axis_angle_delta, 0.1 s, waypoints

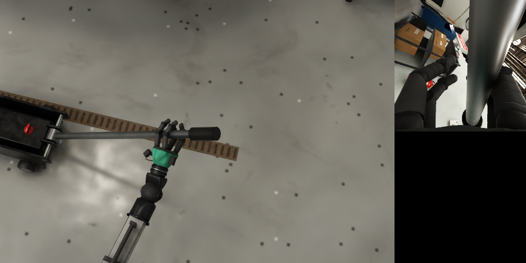R 223 962 535, 9 96 28, -61 -17 77, 14, tips 18 -13 146, 18 17 147, -18 18 147, -18 -13 147. Camera 335 353 2126, -2 36 -93, 97 22 7

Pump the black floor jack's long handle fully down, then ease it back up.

position: 2.1 0.6 -3.6; rotation: -0.84 0.32 -0.43 9.2; gripper: 0.1; thumb: 0.0 0.0 0.0; index: 0.0 -0.9 -0.1; middle: 0.0 -1.7 -0.4; ring: 0.0 0.0 0.0
